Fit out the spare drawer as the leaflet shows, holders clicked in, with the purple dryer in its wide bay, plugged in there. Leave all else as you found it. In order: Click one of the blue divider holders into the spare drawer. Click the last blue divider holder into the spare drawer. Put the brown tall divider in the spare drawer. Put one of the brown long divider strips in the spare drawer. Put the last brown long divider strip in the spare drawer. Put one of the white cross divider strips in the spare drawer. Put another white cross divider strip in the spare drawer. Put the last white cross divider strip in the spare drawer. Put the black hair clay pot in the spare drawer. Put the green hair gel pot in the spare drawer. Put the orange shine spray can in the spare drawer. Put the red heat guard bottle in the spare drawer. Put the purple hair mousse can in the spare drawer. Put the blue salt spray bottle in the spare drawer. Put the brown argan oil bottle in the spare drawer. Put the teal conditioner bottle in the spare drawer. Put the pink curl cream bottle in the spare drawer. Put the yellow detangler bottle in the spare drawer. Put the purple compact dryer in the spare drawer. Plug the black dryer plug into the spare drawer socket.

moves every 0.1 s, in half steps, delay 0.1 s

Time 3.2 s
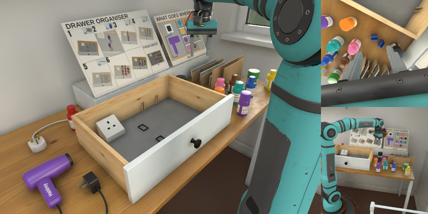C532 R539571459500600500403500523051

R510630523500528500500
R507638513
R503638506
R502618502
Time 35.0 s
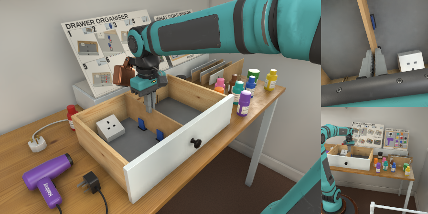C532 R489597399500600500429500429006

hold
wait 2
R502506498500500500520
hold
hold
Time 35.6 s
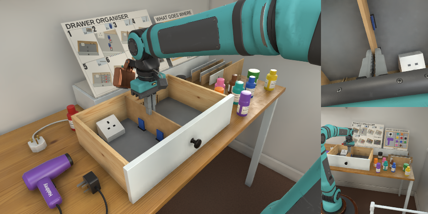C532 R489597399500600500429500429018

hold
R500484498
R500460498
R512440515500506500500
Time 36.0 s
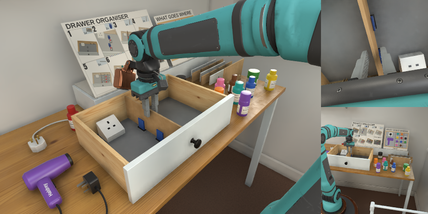C532 R489597399500600500429500429026

R533428546500516500500
R558436580500530500503
R577458611500540500500
R589478628500548500500
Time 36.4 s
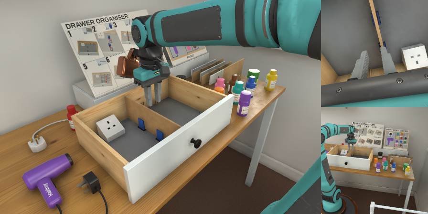C532 R495587406500600500423500436029

R596490637500552498500
R600496639500552498503
R602498639502552498500
R602498641502552498500
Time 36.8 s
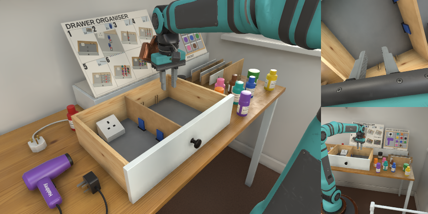C532 R509586427499600499408499460032

R602500641502552498500
R602500643502552498504
R602500641502552498500
R602498641502554498500
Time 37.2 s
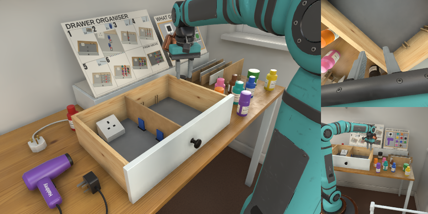C532 R525585450499600500401499487036

R600498641500554498500
R600498641500554498504
R600500643500552498500
R600500641502552498500
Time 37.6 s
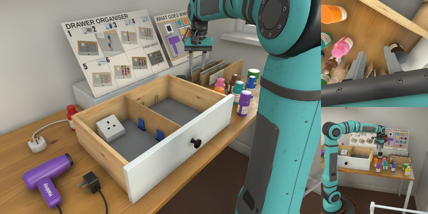C532 R541585472499600499401499516040

R600500641502552498500
R600498641502552498503
R600498641500552498500
R598500641500554498500
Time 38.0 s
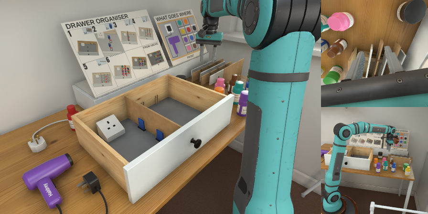C532 R556585494500600500410500543043

R596502637500556498500
R584508621502550498500
R565516593502536500500
R542518561502520500503
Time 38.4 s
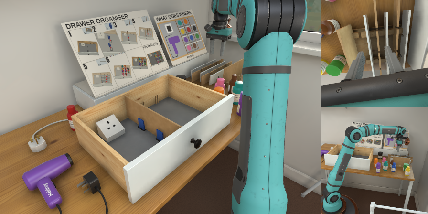C532 R571586515500600499426500567043

R523512531
hold
hold
R500498500
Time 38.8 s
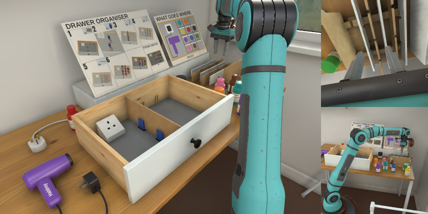C532 R575589520499600500430500571046

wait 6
R496496498
hold
hold
R496514498500500500492
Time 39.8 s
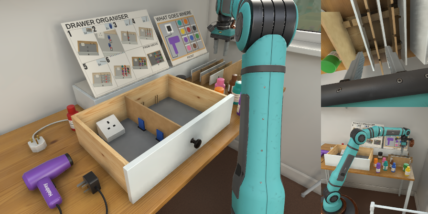C532 R575589521500600500430500571046

R496536498500500500477
R496566498
R496586496
R496590496
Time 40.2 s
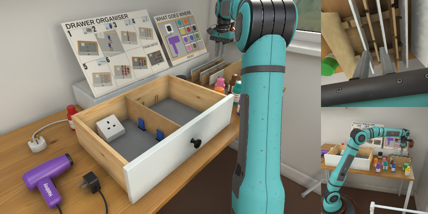C532 R575595521500600500430500571023

R496584496
R498570496
R498556498500500498497
R498536498
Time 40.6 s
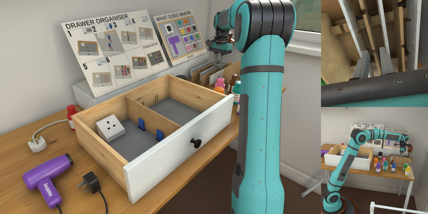C532 R575609520500600500430500571023

R498518498500500500481
hold
hold
hold
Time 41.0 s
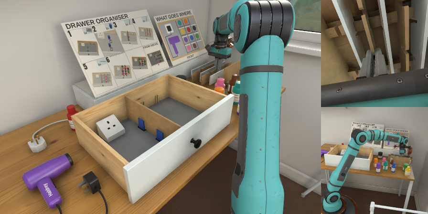C532 R575612520500600500430500571006

R498496498
R498478498
R498452498
R498416498
R497390494
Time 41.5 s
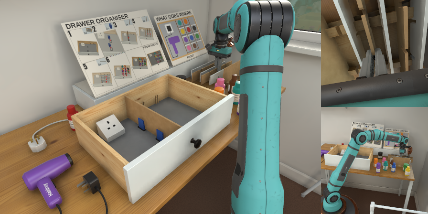C532 R575608520500600499430500571006

R490370481
R476366461500498500500
R453384429500484498500
R434414399500466498500
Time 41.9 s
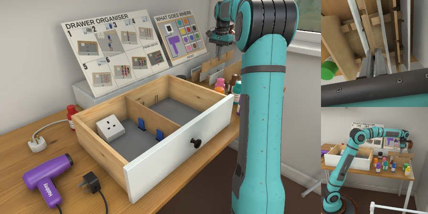C532 R573589517500600500429500571006

R418446375500450500500
R414466362500444500500
R410482358500442502500
R408490356500444500500
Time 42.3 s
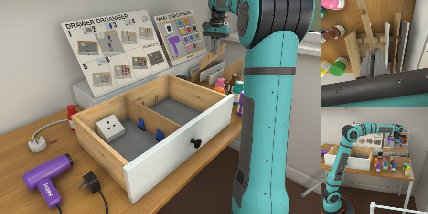C532 R560581499501600500414500550006

R406494356500446500500
R406496356500448500500
R408498356500450502500
R409498354498450502500
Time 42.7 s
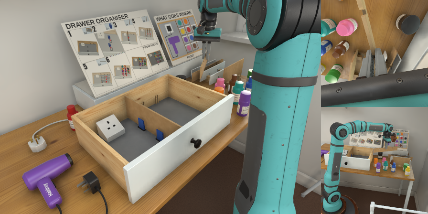C532 R545580477501600501403501523006

R409498354498450502500
R408498356498448500500
R408498356500448500500
R408498356500448502500
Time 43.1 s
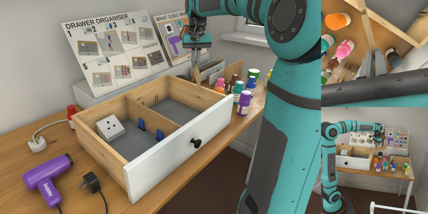C532 R531580454501600500400501495006

R408498356500450502500
R408498356498450502500
R410498360498450502500
R415498367498452502500
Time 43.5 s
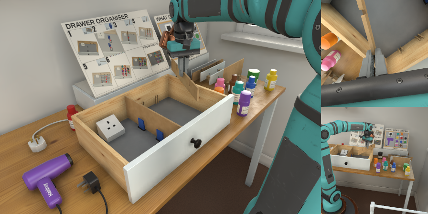C532 R516580432501600501405501468006

R429498386500460502500
R445498412500470502500
R468498444498482502500
R483498472498490502500
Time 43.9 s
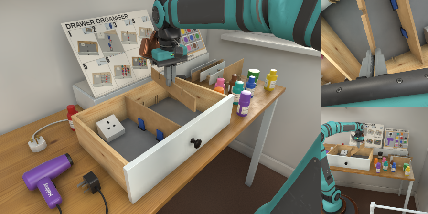C532 R505580415500600501415501448006

hold
hold
hold
hold
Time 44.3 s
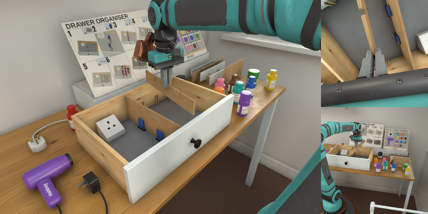C532 R503580413500600500416500446006

hold
hold
R502498498
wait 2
R506516501493500511500
R508538503486500523500
R510560505474492534500
R510572505468484541500
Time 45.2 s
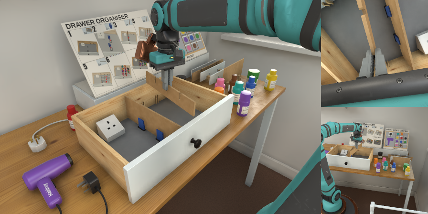C532 R504584413493600495417492446006

R507576507463474544500
R505574507463468544500
R504564504472472535500
R504554502481480524500
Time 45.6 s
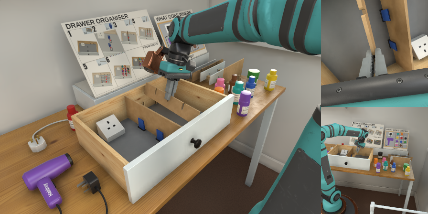C532 R505596414473593474430462439006

R502540498491490513500
R502528498
R502518500
R504510502
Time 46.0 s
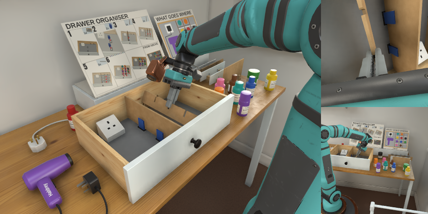C532 R505603415467588467437453438006

R506508503504498496500
R504506502511498491500
R500506496520500480500
R495502491531500469500
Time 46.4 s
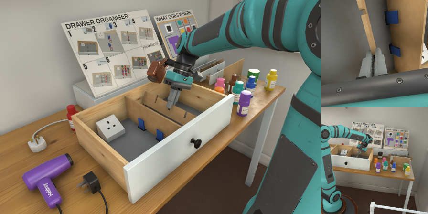C532 R506604415469590469437456437006

R493502489538500464500
R491504487540500462500
R489506487538500464500
R491508487534500467500
